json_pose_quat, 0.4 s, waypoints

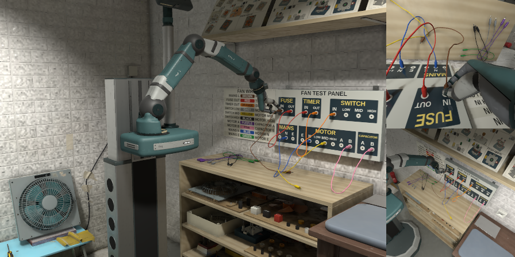R 196 674 305, 46 80 -37, -47 -14 -87, 0, tips 16 36 124, 16 57 126, 7 45 63. Base. Camera 1300 -798 457, -77 63 -14, 64 77 -1
{"arm": {"position": [0.196, 0.674, 0.305], "rotation": [0.558, -0.752, 0.348, -0.049], "gripper": 0.000, "thumb": [0.016, 0.036, 0.124], "index": [0.016, 0.057, 0.126], "middle": [0.007, 0.045, 0.063]}, "base": [0.000, 0.000, 0.000]}

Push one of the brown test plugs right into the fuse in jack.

{"arm": {"position": [0.196, 0.675, 0.305], "gripper": 0.006, "thumb": [0.016, 0.032, 0.124], "index": [0.016, 0.062, 0.126]}, "base": [0.000, 0.000, -0.001]}
